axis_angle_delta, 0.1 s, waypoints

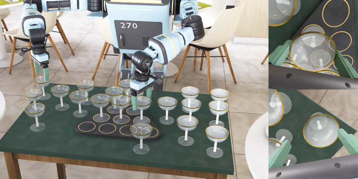R 458 -439 143, 0 -1 -100, -71 -71 1, 106. L 611 95 113, -1 0 -100, 87 -50 -1, 91. Base. Camera 2038 303 960, -87 -15 -48, -16 99 -1

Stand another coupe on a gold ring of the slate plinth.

right position: 0.0 0.0 0.0
left position: 0.0 0.0 -0.5; rotation: 0.88 -0.20 -0.43 0.6; gripper: 10.0
base: 0.0 0.0 0.0
